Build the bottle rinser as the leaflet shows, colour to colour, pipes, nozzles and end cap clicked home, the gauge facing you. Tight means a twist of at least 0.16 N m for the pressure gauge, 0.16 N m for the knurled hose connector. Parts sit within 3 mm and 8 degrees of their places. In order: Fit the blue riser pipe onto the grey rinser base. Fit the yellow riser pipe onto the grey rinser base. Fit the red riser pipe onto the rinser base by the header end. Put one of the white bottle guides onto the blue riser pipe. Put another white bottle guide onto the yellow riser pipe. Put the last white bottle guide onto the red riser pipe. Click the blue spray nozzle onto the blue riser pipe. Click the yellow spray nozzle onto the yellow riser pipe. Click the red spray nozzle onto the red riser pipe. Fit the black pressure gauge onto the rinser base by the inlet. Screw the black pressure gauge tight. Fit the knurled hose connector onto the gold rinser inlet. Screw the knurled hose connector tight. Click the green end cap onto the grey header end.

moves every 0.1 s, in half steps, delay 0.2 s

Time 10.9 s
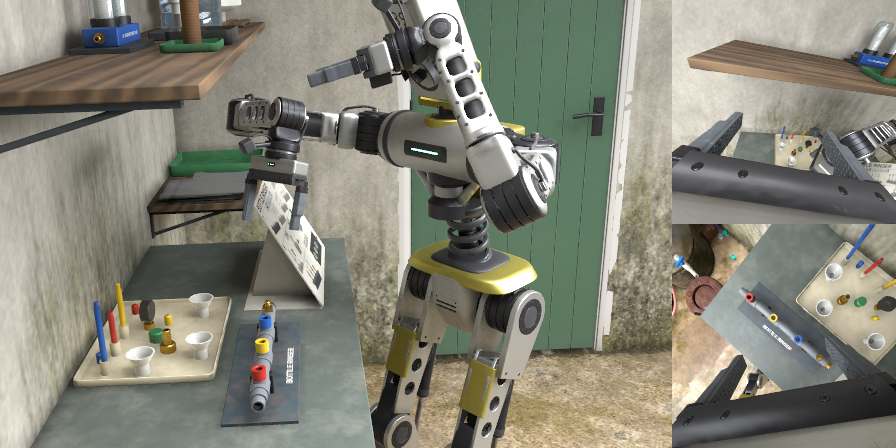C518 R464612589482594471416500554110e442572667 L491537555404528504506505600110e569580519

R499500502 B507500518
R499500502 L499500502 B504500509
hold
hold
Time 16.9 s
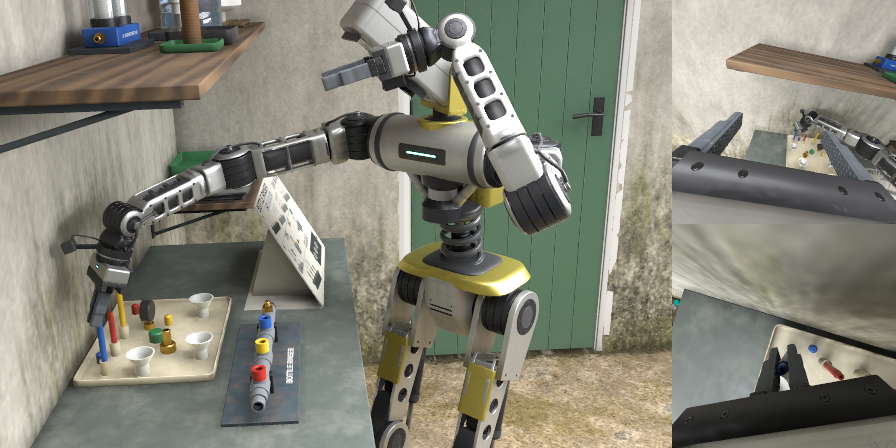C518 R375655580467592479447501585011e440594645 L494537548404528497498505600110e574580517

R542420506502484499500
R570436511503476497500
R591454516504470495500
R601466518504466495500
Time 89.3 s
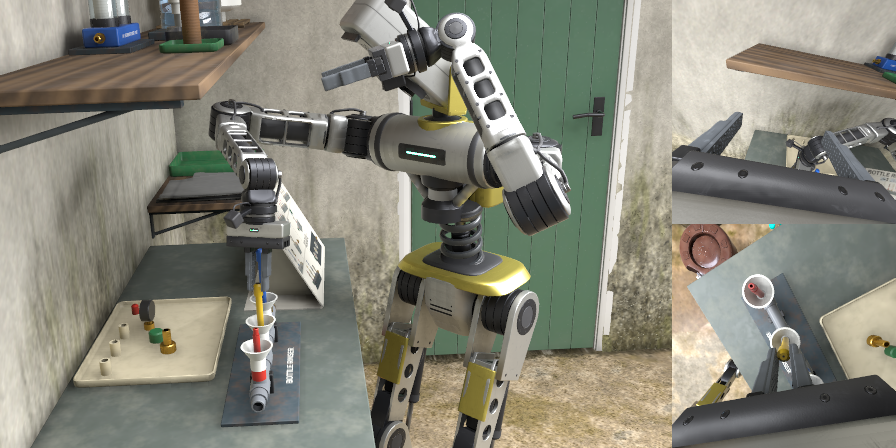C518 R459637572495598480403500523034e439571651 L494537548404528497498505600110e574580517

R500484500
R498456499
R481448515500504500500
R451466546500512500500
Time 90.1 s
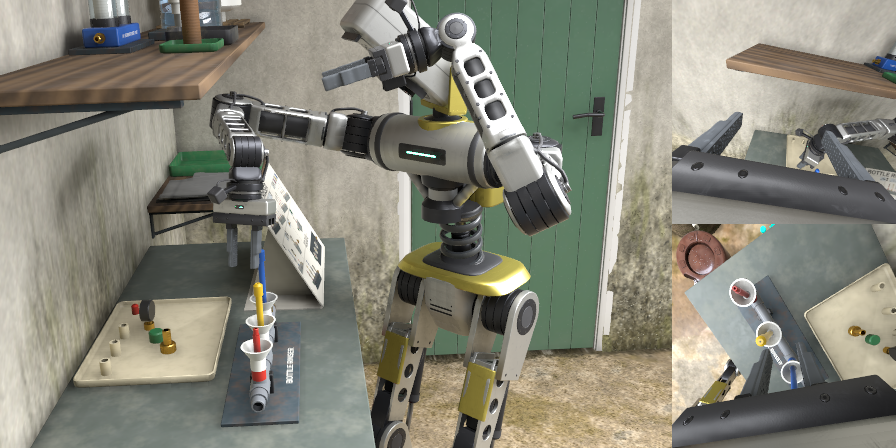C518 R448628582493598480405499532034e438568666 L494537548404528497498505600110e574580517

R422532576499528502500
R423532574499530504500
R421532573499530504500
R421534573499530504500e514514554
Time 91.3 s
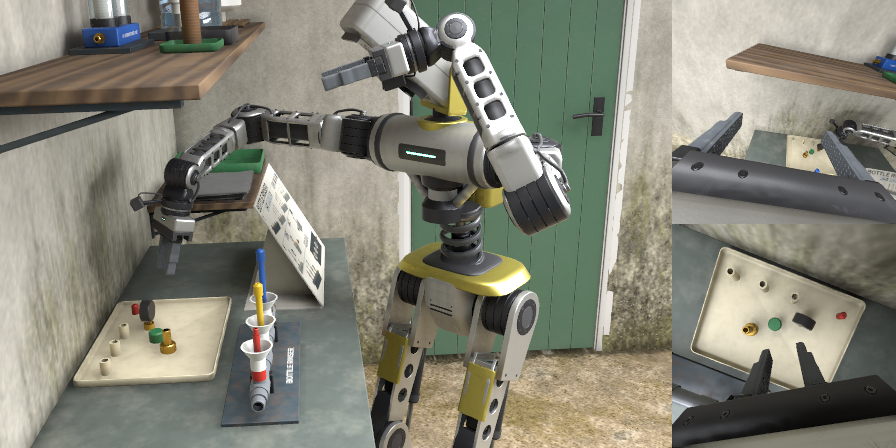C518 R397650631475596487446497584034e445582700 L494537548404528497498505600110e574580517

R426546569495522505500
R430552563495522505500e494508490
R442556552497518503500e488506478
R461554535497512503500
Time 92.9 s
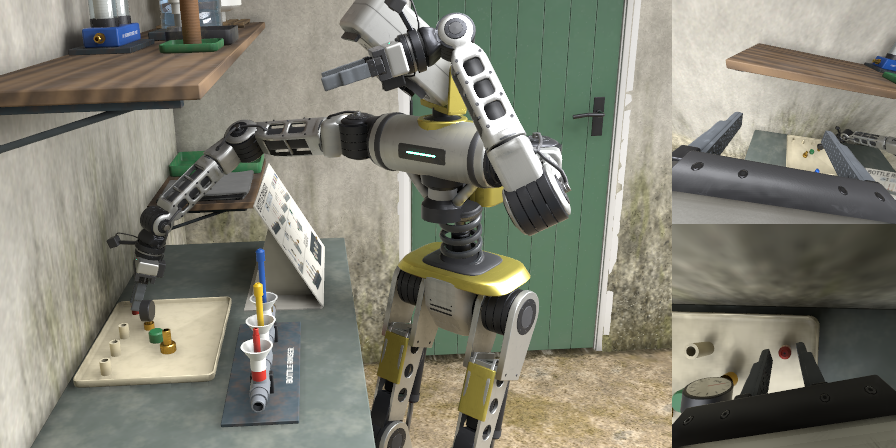C518 R373682652467594490471500596034e442591691 L494537548404528497498505600110e574580517

hold
R500498500500500500466
hold
R500500500
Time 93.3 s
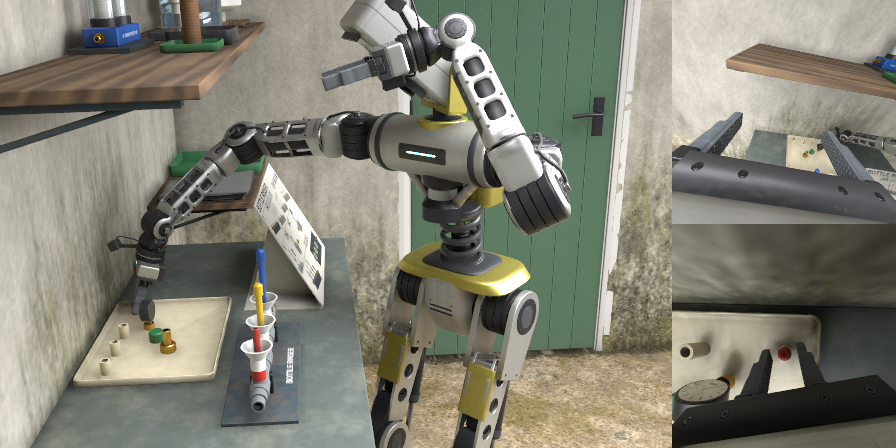C518 R373682652467594490471500596033e442591691 L494537548404528497498505600110e574580517

hold
R500496500
R502472499
R508444494
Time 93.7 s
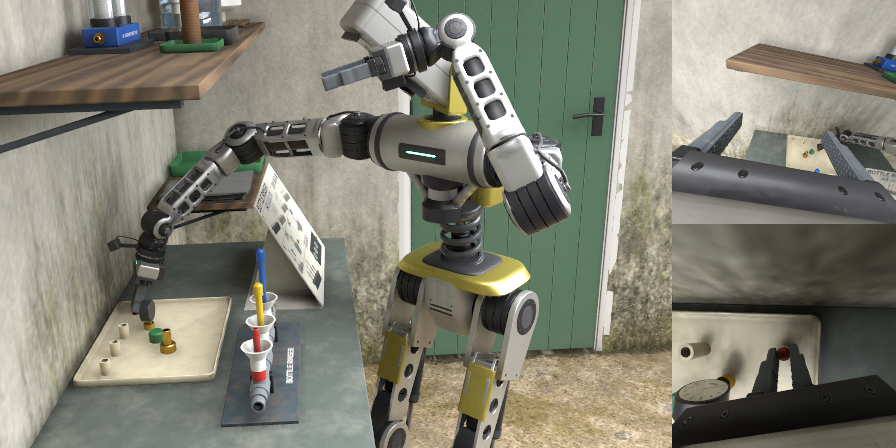C518 R373682652467594490471500596016e442590691 L494537548404528497498505600110e574580517

R526426476
R544422461501498498500
R557430446501492498500
R564442437501488498500
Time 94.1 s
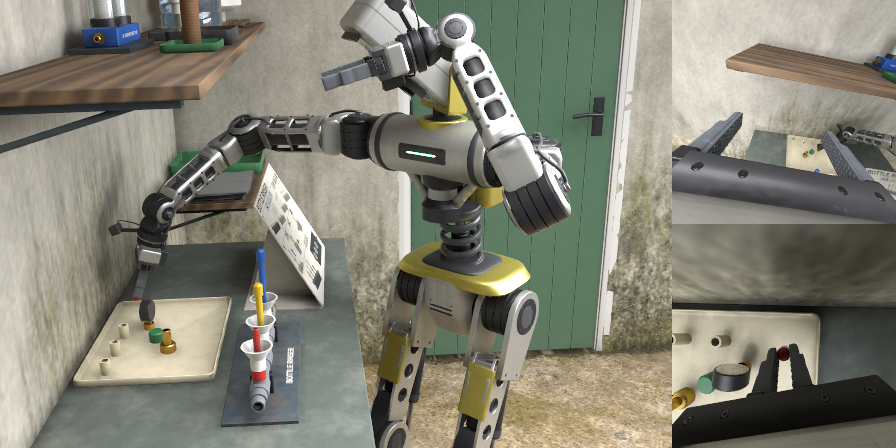C518 R379667648467594490470500595016e444585698 L494537548404528497498505600110e574580517

R567452432501484498500
R569458426501482498500e494484490 Le499500502
R569462424501482496500
R568462422501480496500
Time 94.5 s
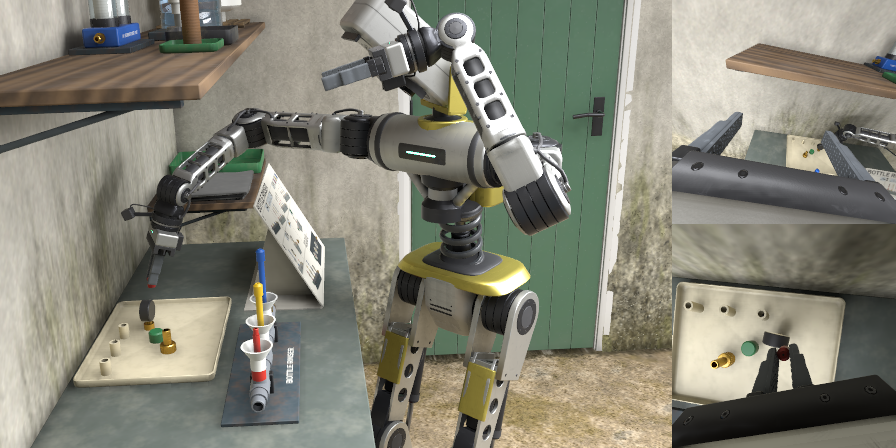C518 R393656633469594487460500591016e445582700 L494537548404528497498505600110e574580517

R568466422501478498500
R569468420501476498500
R569470420501476498500e484480454
R567470419500476500500
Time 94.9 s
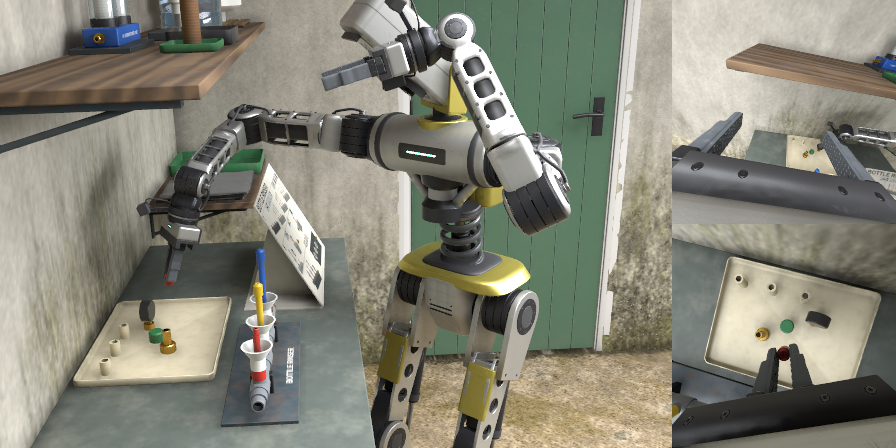C518 R408648616473595483445500584016e442580693 L494537548404528497498505600110e573580517

R567472419500476500500
R567474417499476498500
R565474417498476499500
R565476417498478499500
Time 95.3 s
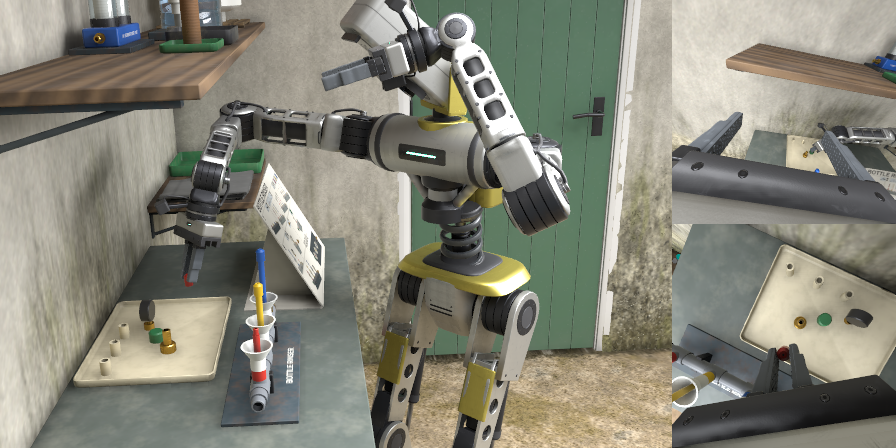C518 R423642598477595478431500573016e439576681 L494537548404528497498505600110e573580517

R566476415498478499500e495480422
R564476414498478501500e501478417
R564478414498480501500e505482416
R564480414498482501500e510488413
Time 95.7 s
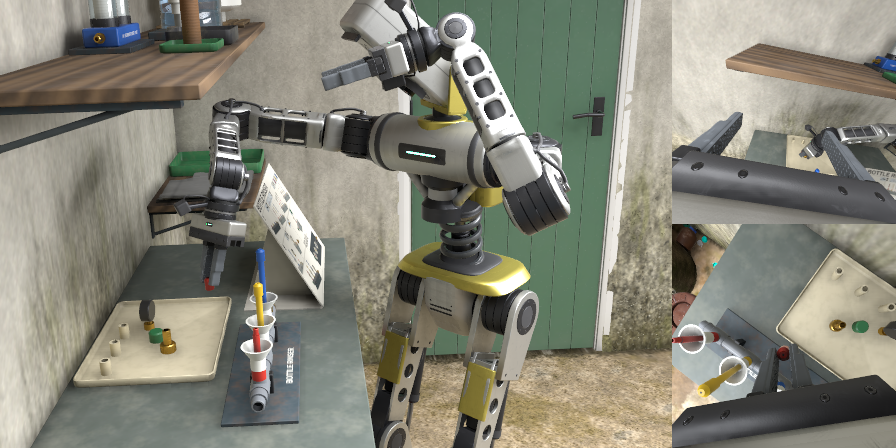C518 R437637580481595474420500560016e438572664 L494537548404528497498505600110e573580517

R562482414498482501500e516488415
R562486414498484499500
R559490411498490499500
R556500414500494500500
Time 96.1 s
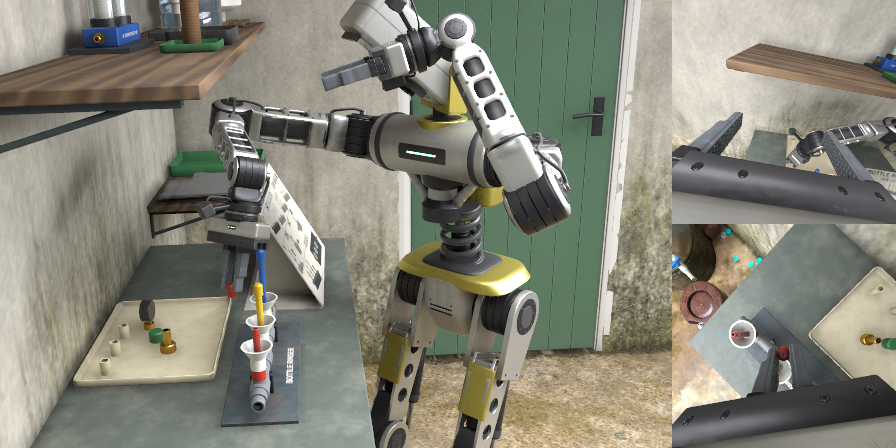C518 R451633561484594471413500549016e441569646 L494537548404528497498505600110e573580517

R540516432
R525528457498500501500
R510522480
hold
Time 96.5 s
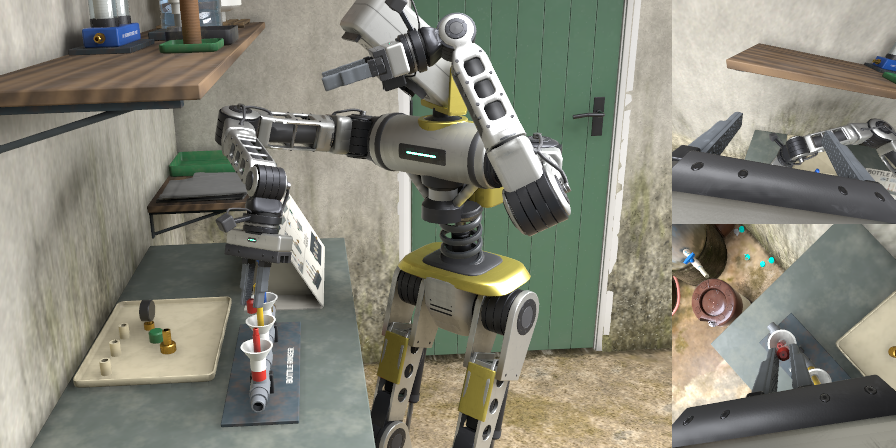C518 R460636546484594470412500547016e447571630 L494537548404528497498505600110e573580517

hold
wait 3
R498500499
hold
hold
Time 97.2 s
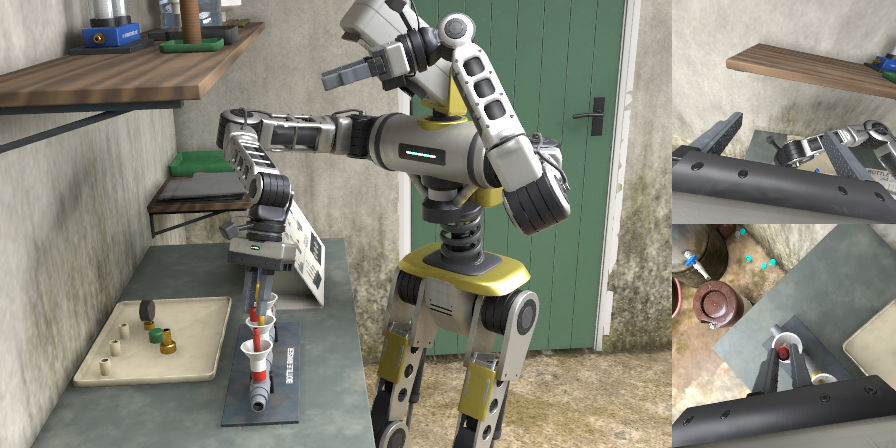C518 R460637545484594470412500547016e447572629 L494537548404528497498505600110e573580517

hold
R499506502498500501500
R501514502
R501520502498500501500
R502520501
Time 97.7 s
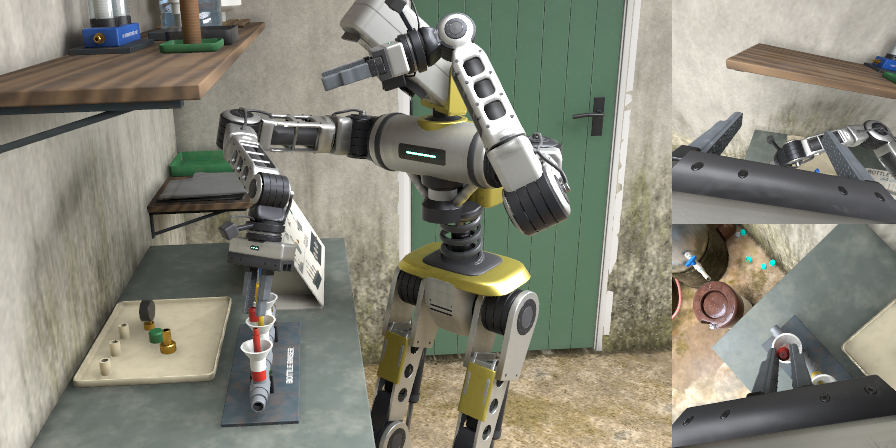C518 R460638545483594469412500547016e447573630 L494537548404528497498505600110e573580517

R500518500
R500518500
hold
hold
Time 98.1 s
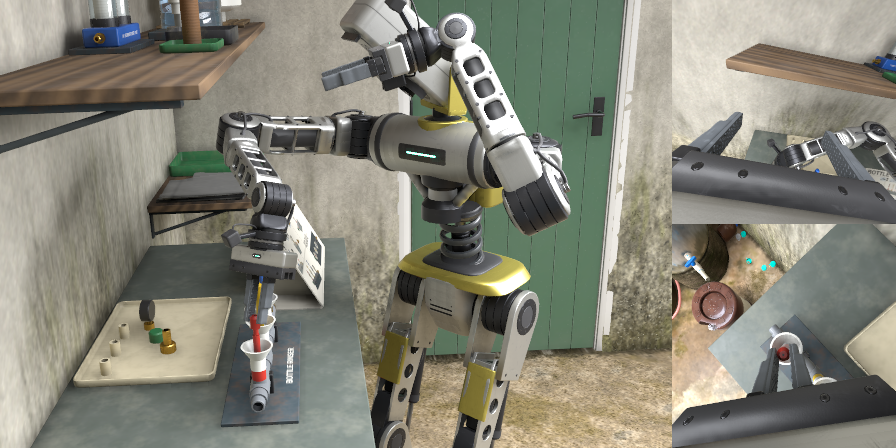C518 R460642545483593468412500547016e447574630 L494537548404528497498505600110e573580517

hold
R499512502
R499520502
R500524500
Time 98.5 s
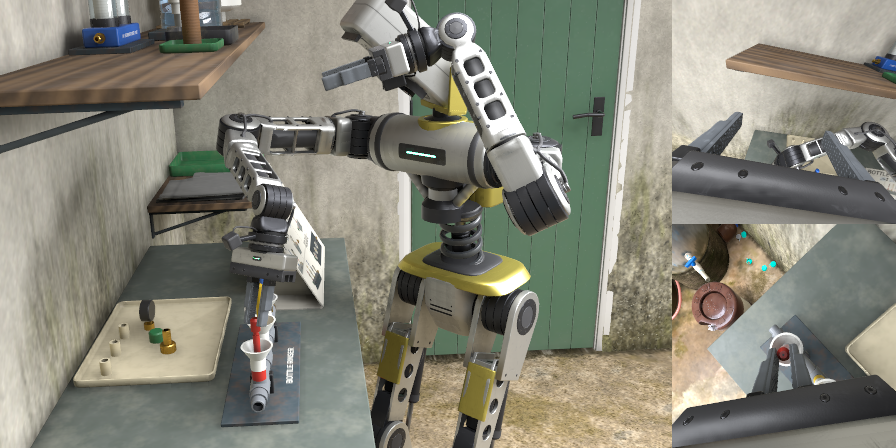C518 R460642545483593468412500547016e447575630 L494537548404528497498505600110e573580517

R499526502
R499526502
hold
hold
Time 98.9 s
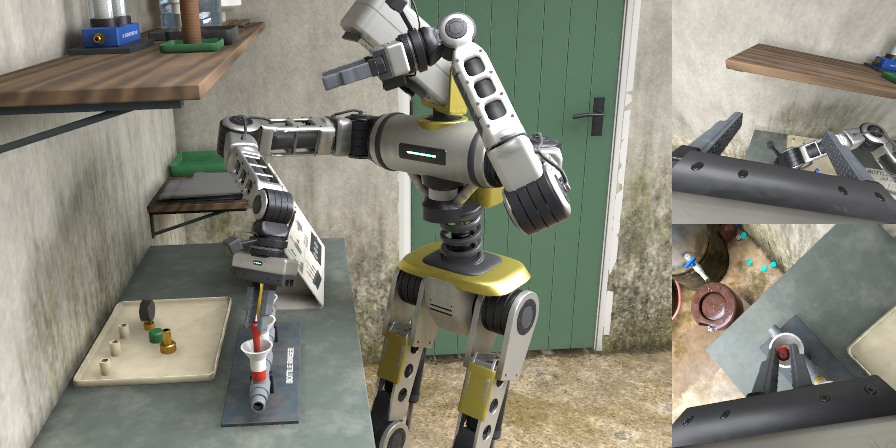C518 R460644545483593467412500547016e447576629 L494537548404528497498505600110e573580517

R499506502
R499498502
R499496502
hold
hold
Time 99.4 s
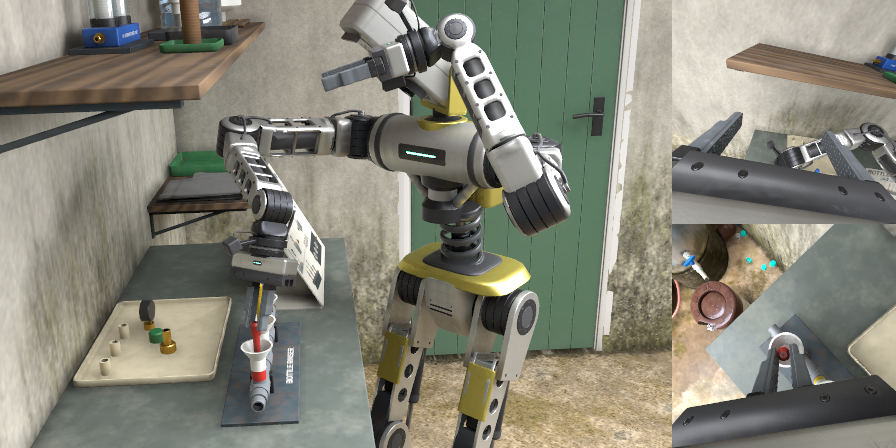C518 R460644545483593468412500547016e447576629 L494537547404528497498505600110e573580517

hold
R500496500500500500522
hold
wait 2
R500486500e502484501
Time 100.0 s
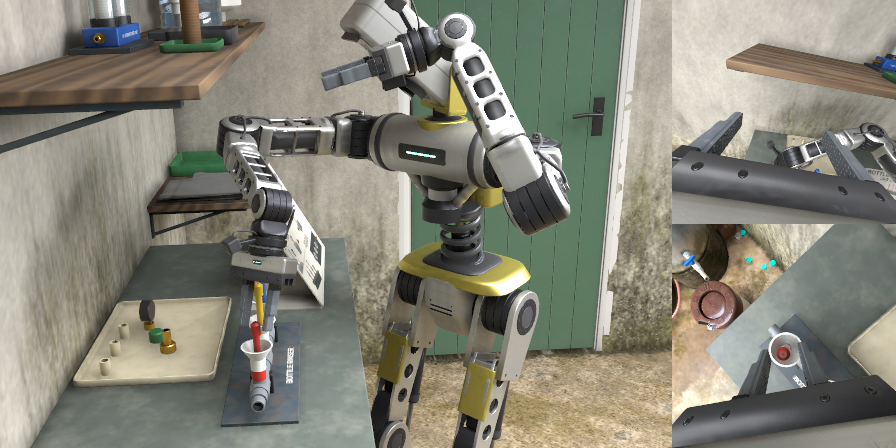C518 R460644545483593468412500547038e447575630 L494537548404528497498505600110e573580517

R499460502
R485446517502498501500
R462454545504496499500
R444472567507492498500
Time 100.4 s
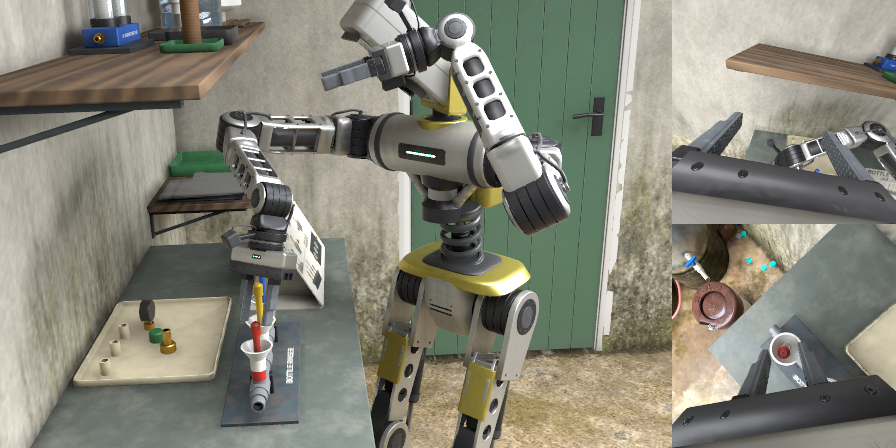C518 R460638546483593468412500547038e446571632 L494537548404528497498505600110e573580517

R434492577509490498500
R434506579511490499500
R434512579511490499500
R431514580511490499500
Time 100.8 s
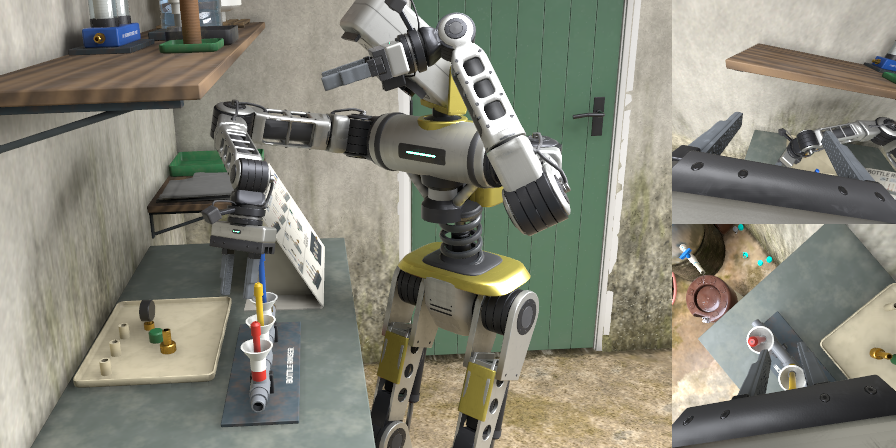C518 R447633561486595472409498541038e440570648 L494537548404528497498505600110e573580517

R431518582511488499500e490508566
R433518581511488497500e494506565
R434518579511488497500
R434520579511486497500
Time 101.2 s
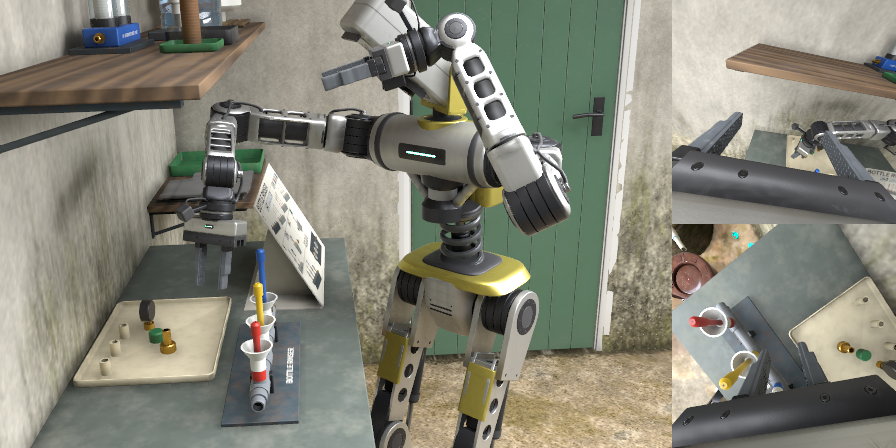C518 R433636578489597478406497533038e438572663 L494537548404528497498505600110e573580517

R434520579511486497500
R432522578513488498500
R434524579511488497500
R434524579511486497500
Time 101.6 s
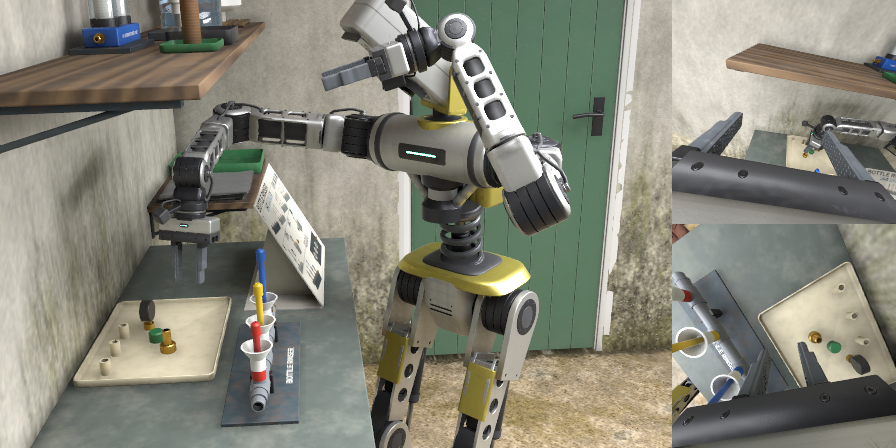C518 R418641595493599485403497523038e438576674 L494537548404528497498505600110e573580517

R434524579511486499500
R434526577509488498500e503506520
R433530575509490496500
R434534573509490496500
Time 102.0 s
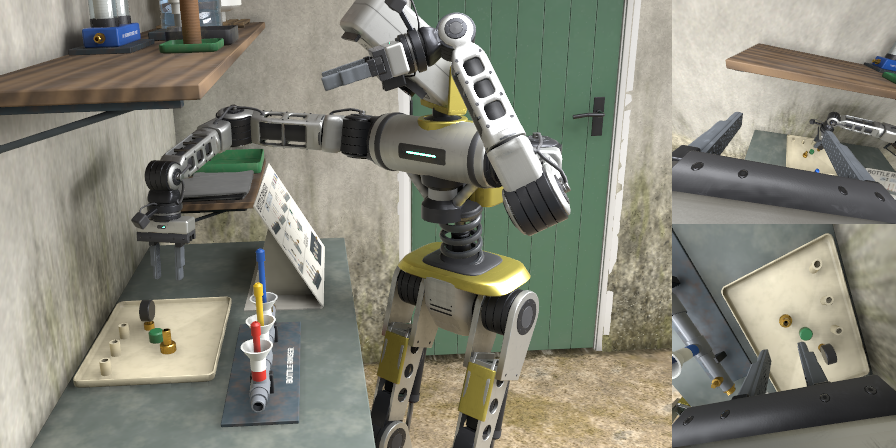C518 R404646613497600493401497513038e438578680 L494537548404528497498505600110e573580517

R439542570507490498500
R450546559506492500500
R466548538504494499500
R482536520
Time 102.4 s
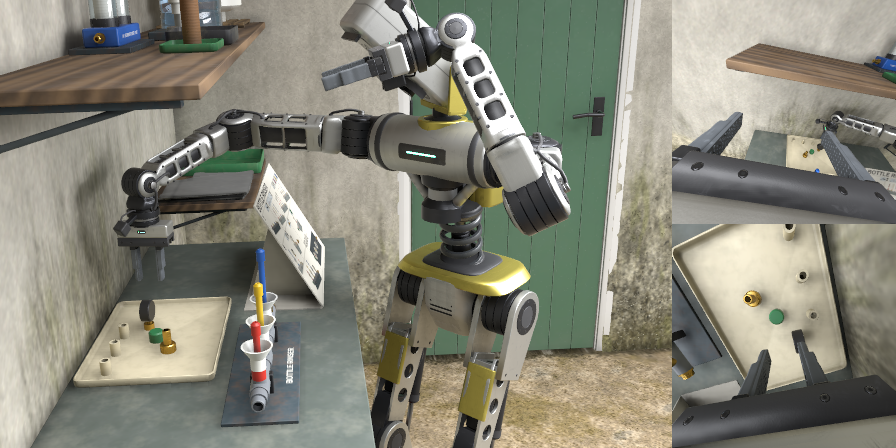C518 R390654628500600498400500506038e438582680 L494537548404528497498505600110e573580517

R492516506
R498502501
hold
hold
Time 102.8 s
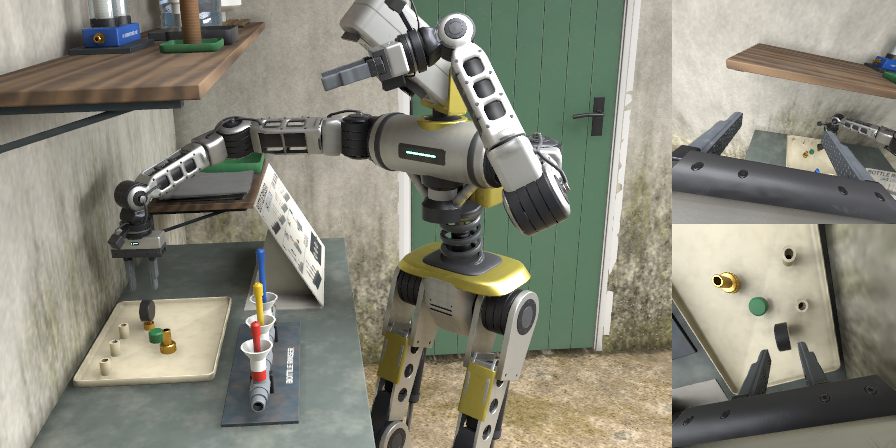C518 R387660632500600500400500504038e438585678 L494537548404528497498505600110e573580517

R503518497502506501500
R505536497502510501500
R505544497
R501542498500502500500
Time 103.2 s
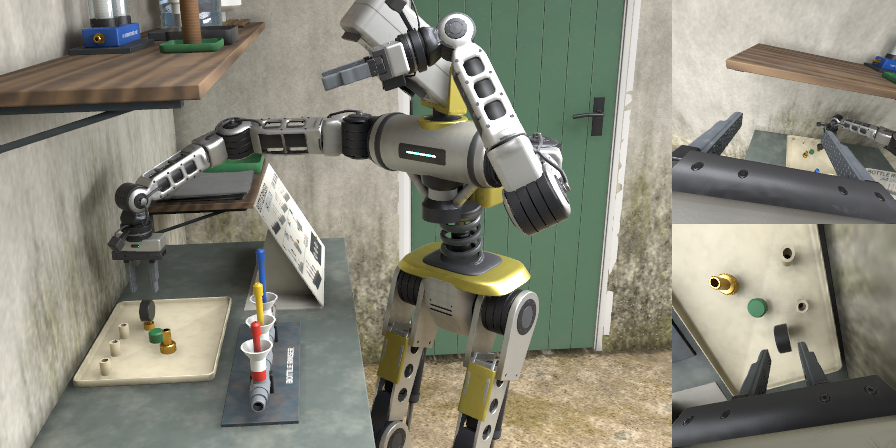C518 R387664632500600501400500508038e438586677 L494537548404528497498505600110e573580517

R500536500
R500528500
R500516500
hold
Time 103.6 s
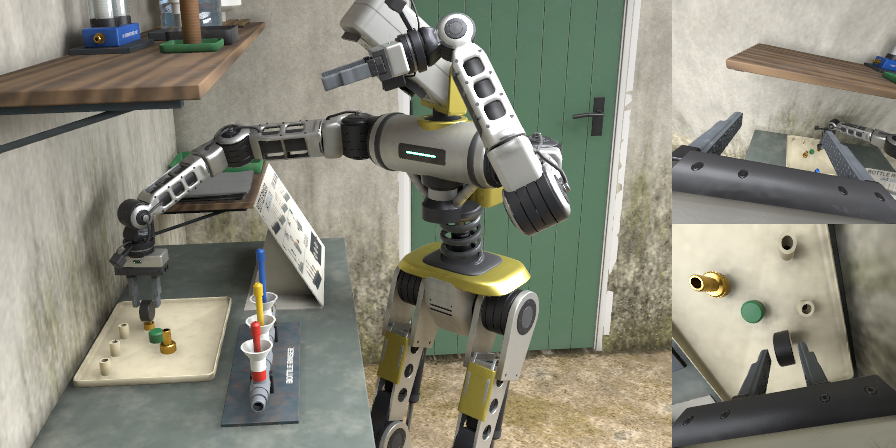C518 R387672632500600501400500509038e438589675 L494537548404528497498505600110e573580517

hold
hold
R500500500500500500462
hold
hold
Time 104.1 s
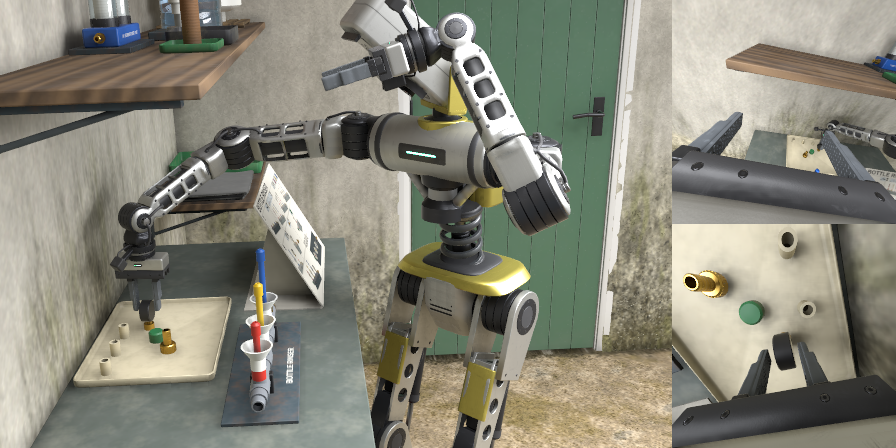C518 R387673632500600501400500508033e438590675 L494537548404528497498505600110e573580517

hold
R502484501500496500500
R502458499500488500500
R509438496500472500500
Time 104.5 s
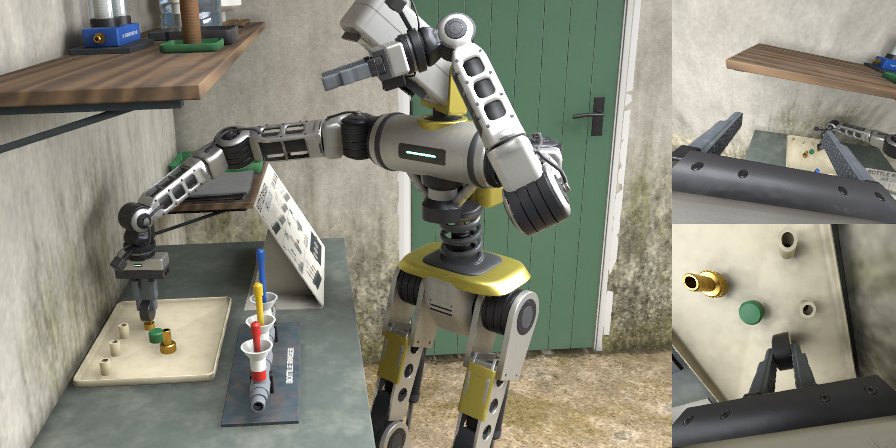C518 R387672632500600501400500507021e438589675 L494537548404528497498505600110e573580517

R524434496500454500500
R535442495501442498500e507468535 Le500502500
R541452495501438498500
R545462494501438498500
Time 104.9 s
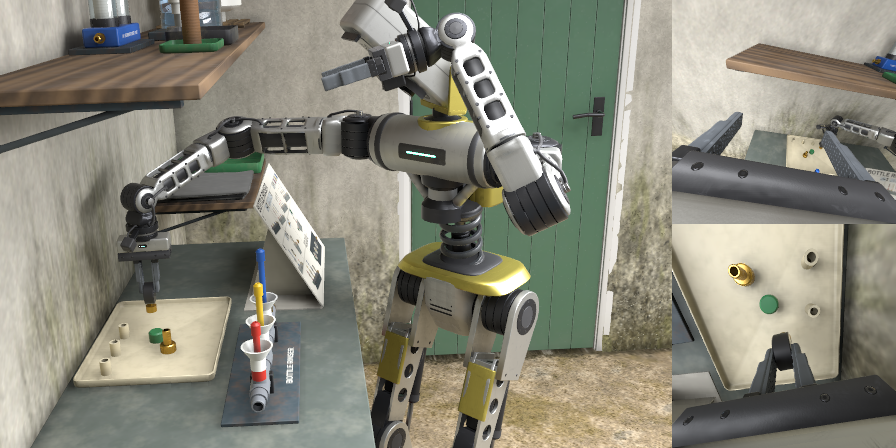C518 R392659631499600501403500476021e439583682 L494537548404528497498505600110e573580517

R547470495501440498500
R545474494501440498500
R546478492498438499500
R545480494500438500500
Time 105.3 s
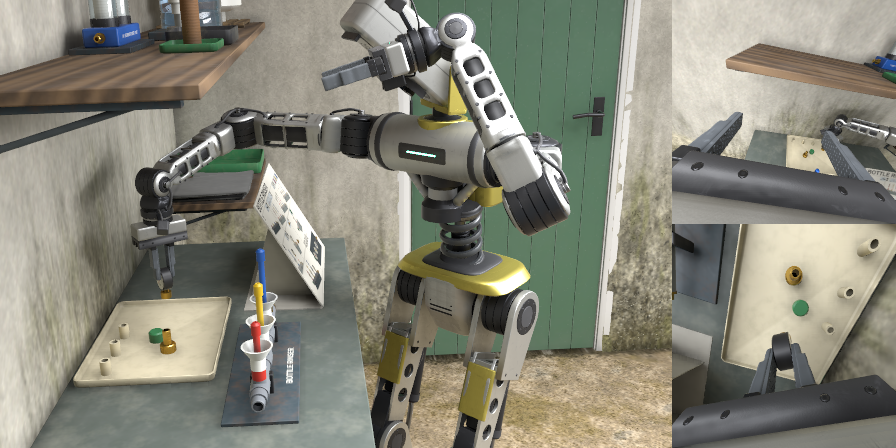C518 R402651630500600501424500435021e440581688 L494537548404528497498505600110e573580517

R545482494501440498500
R545482494501440498500
R545484494501440498500
R543486494500438500500
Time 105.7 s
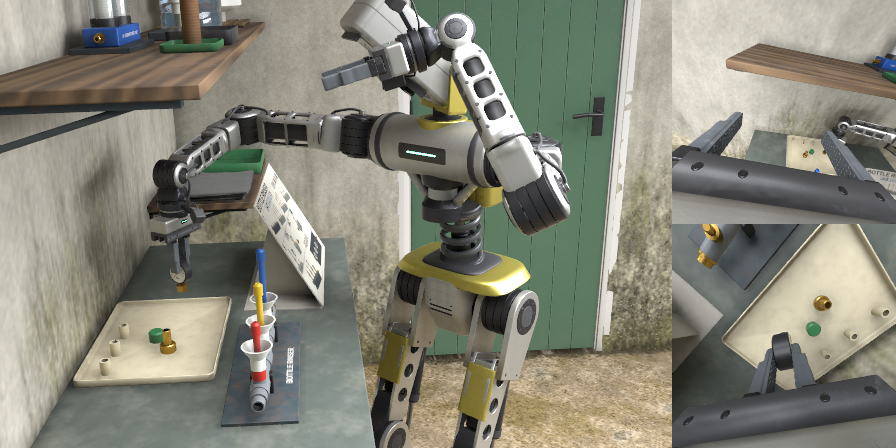C518 R412647628500600500461500408021e442580693 L494537548404528497498505600110e573580517

R543486494500438500500e506490510
R543486494501440498500
R545488494501440498500
R545490494501438498500
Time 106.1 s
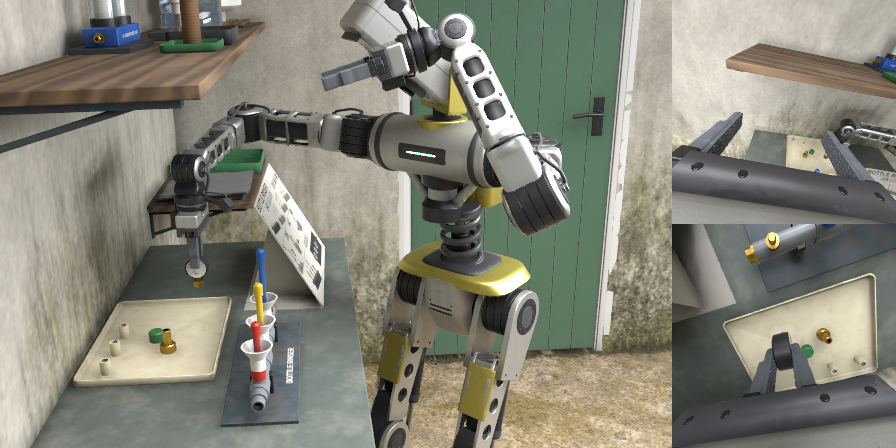C518 R421644627500600500507500400021e443579695 L494537548404528497498505600110e573580517

R545490494500438500500
R548490493500440500500
R548490493501440498500
R548492493501438498500
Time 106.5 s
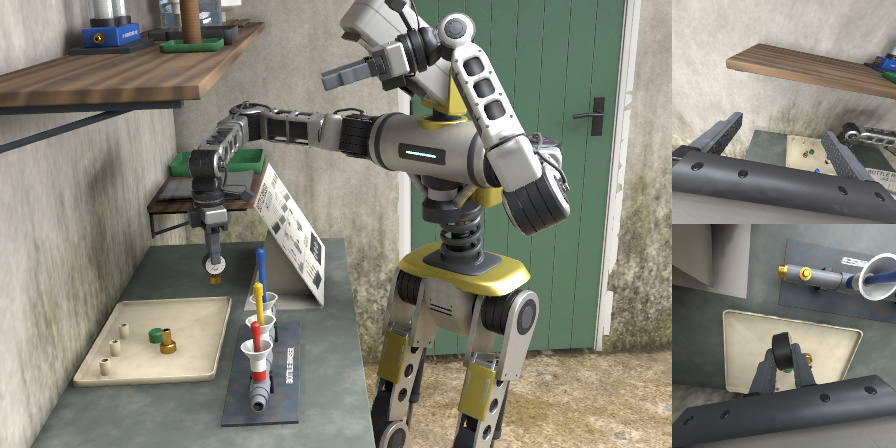C518 R432642626500600500551501414021e444579696 L494537548404528497498505600110e573580517

R550494493500438500500
R554494492500440500500
R555496491500440500500e497490495
R557504491501438498500
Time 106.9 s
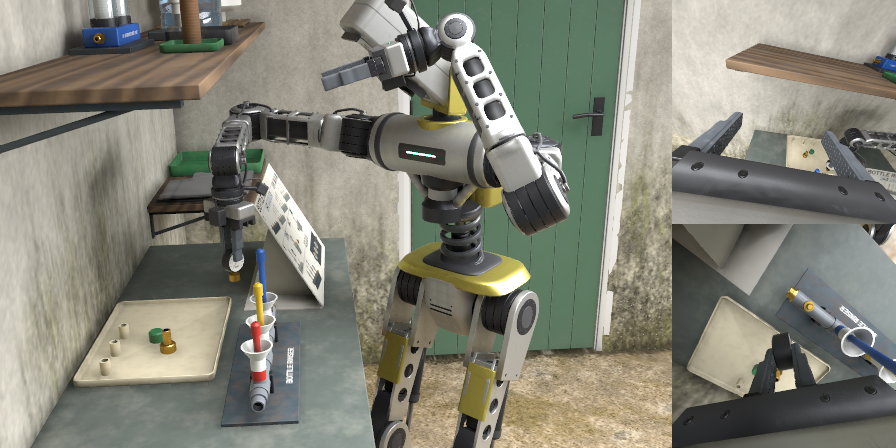C518 R443640624500600500584501446021e443579696 L494537548404528497498505600110e573580517

R559514490501438498500
R552528492501444498500
R537542494498454499500
R520540497498468499500
